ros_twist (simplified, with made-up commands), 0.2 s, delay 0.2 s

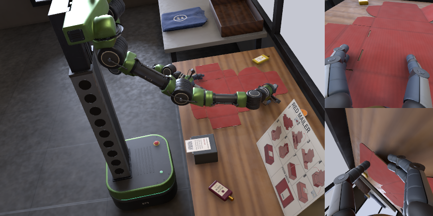R 827 -229 68, 44 49 -75, -71 -32 -63, 39, tips 0 -29 145, 12 28 147, -12 27 147. L 529 42 18, 87 8 -48, 6 -100 -6, 126, tips 0 75 146, 12 -74 147, -12 -76 145. Base. Camera 239 -1450 1235, 0 74 -67, 98 -14 -15

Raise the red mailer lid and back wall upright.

right_twist: {linear: {x: -0.009, y: 0.037, z: 0.008}, angular: {x: -0.35, y: -0.30, z: 0.51}}
right_gripper: {position: 0.040}
right_thumb: {thumb_x: 0.000, thumb_y: 0.000, thumb_z: 0.000}
right_index: {index_x: 0.000, index_y: 0.000, index_z: 0.000}
right_middle: {middle_x: 0.000, middle_y: 0.000, middle_z: 0.000}
left_twist: {linear: {x: 0.000, y: 0.000, z: 0.000}, angular: {x: 0.00, y: 0.00, z: 0.00}}
left_gripper: {position: 0.126}
left_thumb: {thumb_x: 0.000, thumb_y: 0.000, thumb_z: 0.000}
left_index: {index_x: 0.000, index_y: 0.000, index_z: 0.000}
left_middle: {middle_x: 0.000, middle_y: 0.006, middle_z: 0.002}
cmd_vel: {linear: {x: 0.000, y: 0.000}, angular: {z: 0.00}}
